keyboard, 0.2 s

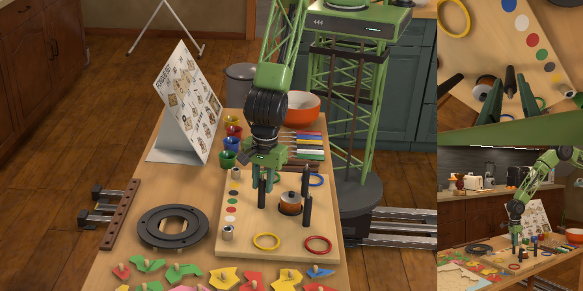R 117 807 1211, 0 100 0, -86 0 51, 28. Base. Camera 885, 0 49 87, 100 0 0

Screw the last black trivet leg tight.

> q17
